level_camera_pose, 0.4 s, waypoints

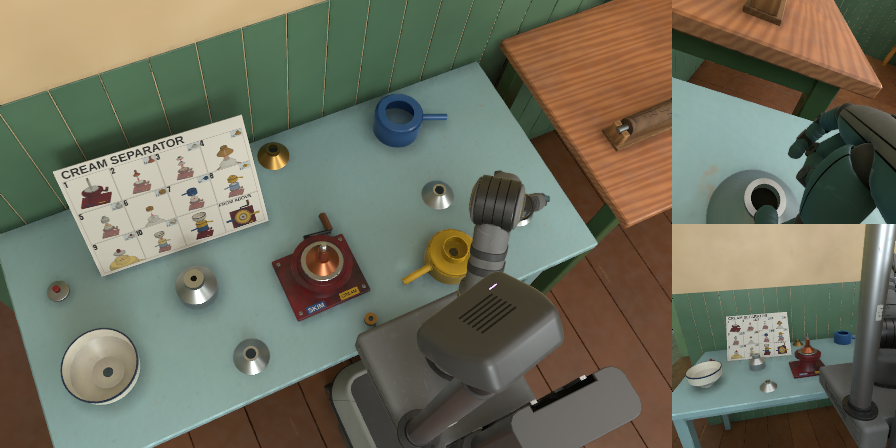R 543 1493 758, -5 92 39, 99 0 12, 29, tips 13 11 90, 13 68 91, 5 37 62. Base. Camera 2266, 5 91 42, 100 -5 0
R636873439495592539599500512029t500500500i500500500m500500500 B500500500

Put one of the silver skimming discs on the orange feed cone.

R636880440495592539599500512022t501505500i501495500
